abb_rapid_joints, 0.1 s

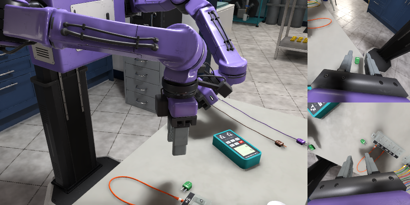R joints 109 38 65 75 78 97 -40, 600 -252 914, 0 0 -100, 68 -73 0, 38. L joints 104 -1 35 58 40 -89 86, 491 -57 858, -54 -60 -59, -75 67 0, 38. Torso joints 686. Camera 819 -672 1267, -49 73 -47, 83 56 0
T_ROB_R: MoveAbsJ [108.5,38.4,64.6,75.3,78.2,97.2,-40.2], vmax, fine, tool0;
T_ROB_R: g_MoveTo 38.1;
T_ROB_L: MoveAbsJ [103.7,-0.6,35.5,58.1,40.5,-89.2,86.0], vmax, fine, tool0;
T_ROB_L: g_MoveTo 37.8;
Set_torso [686.2];

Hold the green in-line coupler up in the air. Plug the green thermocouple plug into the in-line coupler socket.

T_ROB_R: MoveAbsJ [105.3,34.0,63.8,69.1,79.7,94.2,-65.8], vmax, fine, tool0;
T_ROB_L: MoveAbsJ [103.1,-0.8,35.3,57.7,40.2,-88.7,85.5], vmax, fine, tool0;
